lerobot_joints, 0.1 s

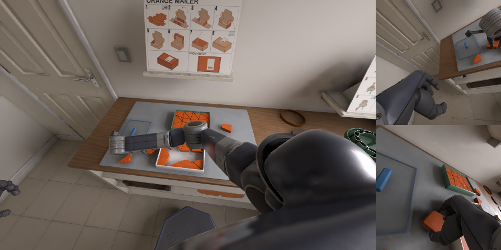R joints -8 59 -79 59 29 -106 127, 511 -8 42, 0 0 -100, 45 -89 0, 30, tips 15 15 124, 15 77 126, 6 43 74, -10 40 66, -21 39 60. L joints 104 85 -77 117 89 -66 3, 382 381 264, 0 0 -100, -99 17 0, 21, tips 15 -22 124, 15 -72 125, 6 -43 74, -10 -40 66, -21 -39 59. Torso joints 663. Base. Head -27 50. Camera 102 -33 670, 57 -30 -77, -46 -89 0
{"right_j1.pos": -7.9, "right_j2.pos": 59.2, "right_j3.pos": -78.9, "right_j4.pos": 58.8, "right_j5.pos": 28.7, "right_j6.pos": -105.9, "right_j7.pos": 126.7, "right_grip.pos": 31, "right_thumb_x.pos": 15.1, "right_thumb_y.pos": 15.5, "right_thumb_z.pos": 124.4, "right_index_x.pos": 14.9, "right_index_y.pos": 77.2, "right_index_z.pos": 125.8, "right_middle_x.pos": 6.0, "right_middle_y.pos": 43.3, "right_middle_z.pos": 74.3, "right_ring_x.pos": -10.0, "right_ring_y.pos": 39.9, "right_ring_z.pos": 65.8, "right_little_x.pos": -21.2, "right_little_y.pos": 38.8, "right_little_z.pos": 59.7, "left_j1.pos": 103.9, "left_j2.pos": 85.1, "left_j3.pos": -77.5, "left_j4.pos": 116.8, "left_j5.pos": 89.2, "left_j6.pos": -66.3, "left_j7.pos": 2.7, "left_grip.pos": 22, "left_thumb_x.pos": 15.1, "left_thumb_y.pos": -21.8, "left_thumb_z.pos": 124.0, "left_index_x.pos": 15.0, "left_index_y.pos": -72.2, "left_index_z.pos": 125.4, "left_middle_x.pos": 6.1, "left_middle_y.pos": -43.3, "left_middle_z.pos": 73.8, "left_ring_x.pos": -9.6, "left_ring_y.pos": -40.4, "left_ring_z.pos": 65.8, "left_little_x.pos": -21.2, "left_little_y.pos": -38.8, "left_little_z.pos": 59.4, "t1.pos": 662.9, "forward.pos": 0.0, "left.pos": 0.0, "turn_left.pos": 0.0, "pan.pos": -27.3, "tilt.pos": 50.0}

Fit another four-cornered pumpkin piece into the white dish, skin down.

{"right_j1.pos": -7.9, "right_j2.pos": 59.2, "right_j3.pos": -78.9, "right_j4.pos": 58.8, "right_j5.pos": 28.7, "right_j6.pos": -105.8, "right_j7.pos": 126.7, "right_grip.pos": 15, "right_thumb_x.pos": 15.1, "right_thumb_y.pos": 26.5, "right_thumb_z.pos": 123.4, "right_index_x.pos": 15.9, "right_index_y.pos": 66.1, "right_index_z.pos": 123.8, "right_middle_x.pos": 6.0, "right_middle_y.pos": 43.4, "right_middle_z.pos": 71.8, "right_ring_x.pos": -10.0, "right_ring_y.pos": 40.0, "right_ring_z.pos": 63.4, "right_little_x.pos": -20.7, "right_little_y.pos": 39.3, "right_little_z.pos": 57.3, "left_j1.pos": 104.0, "left_j2.pos": 85.1, "left_j3.pos": -77.5, "left_j4.pos": 116.8, "left_j5.pos": 89.2, "left_j6.pos": -66.3, "left_j7.pos": 2.8, "left_grip.pos": 22, "left_thumb_x.pos": 15.0, "left_thumb_y.pos": -21.8, "left_thumb_z.pos": 123.9, "left_index_x.pos": 14.9, "left_index_y.pos": -71.6, "left_index_z.pos": 125.3, "left_middle_x.pos": 6.0, "left_middle_y.pos": -43.5, "left_middle_z.pos": 74.0, "left_ring_x.pos": -9.6, "left_ring_y.pos": -40.4, "left_ring_z.pos": 65.4, "left_little_x.pos": -21.0, "left_little_y.pos": -38.8, "left_little_z.pos": 59.5, "t1.pos": 663.0, "forward.pos": 0.0, "left.pos": 0.0, "turn_left.pos": 0.0, "pan.pos": -27.2, "tilt.pos": 50.0}
